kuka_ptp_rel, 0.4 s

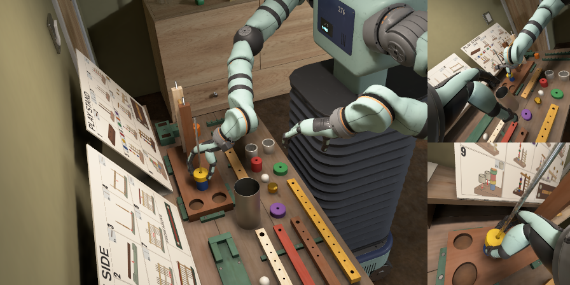R joints 79 -7 -84 46 59 -90 162, 550 130 85, 28 29 -91, 71 -70 0, 38, tips 13 14 104, 18 63 105, 3 65 105. L joints -20 71 28 134 113 -67 21, 327 314 262, 2 -31 -95, -88 45 -17, 72, tips 13 3 105, 18 -81 106, 3 -82 105. Torso joints 307. Base. Camera 691 941 882, -18 -75 -64, -95 30 -9

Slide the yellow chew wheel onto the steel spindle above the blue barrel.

R: PTP_REL {A1 0.09, A2 0.22, A3 0.19, A4 0.44, A5 0.13, A6 -0.37, A7 0.12}
R: GRIP(48.8)
R: SET_thumb({thumb_x 0.1, thumb_y -6.8, thumb_z 0.1})
R: SET_index({index_x 0.2, index_y 6.7, index_z 0.1})
R: SET_middle({middle_x 0.0, middle_y 5.9, middle_z 0.1})
L: PTP_REL {A1 5.15, A2 1.28, A3 -8.70, A4 0.09, A5 -2.82, A6 2.35, A7 0.06}
L: GRIP(49.3)
L: SET_thumb({thumb_x 0.2, thumb_y -4.9, thumb_z 0.0})
L: SET_index({index_x -0.1, index_y 5.3, index_z 0.1})
L: SET_middle({middle_x 0.1, middle_y 4.0, middle_z 0.1})
